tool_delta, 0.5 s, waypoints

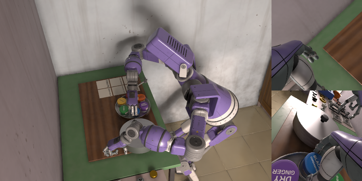R -68 1335 1310, 0 100 0, -8 0 -100, 55, tips 14 9 124, 24 79 125, 6 79 126, -10 43 56. L -161 1280 947, 0 100 0, 100 0 1, 79, tips 15 1 125, 24 -93 126, 6 -94 126, -10 -40 66. Base. Camera 1396, -3 67 75, 100 5 0

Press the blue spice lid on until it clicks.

R501487471517500500515t501495500i499510500m500510500r500497507 L500500500499500500501t500500500i500500500m500500500r500500500 B500500500
